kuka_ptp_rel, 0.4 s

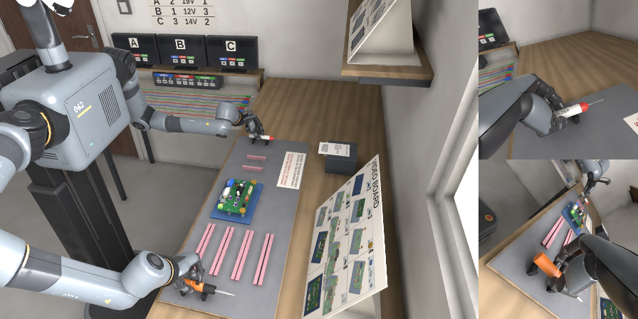R joints 69 87 -118 108 -13 20 43, 454 -252 859, 27 0 -96, 1 100 0, 15, tips 17 31 123, 25 64 125, 6 62 124, -13 42 57. L joints -13 22 -1 107 -19 -73 107, 478 474 854, 46 0 -89, -1 -100 -1, 11, tips 17 -33 123, 25 -61 125, 6 -61 125, -13 -41 57. Torso joints 712. Base. Camera 752 -691 1653, -24 75 -61, 96 26 -6

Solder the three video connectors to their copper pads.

R: PTP_REL {A1 10.26, A2 1.60, A3 -4.80, A4 6.56, A5 -4.45, A6 0.93, A7 13.18}
R: GRIP(0.9)
L: PTP_REL {A1 1.59, A2 4.09, A3 0.05, A4 6.80, A5 4.45, A6 -4.91, A7 -8.59}
L: GRIP(0.0)
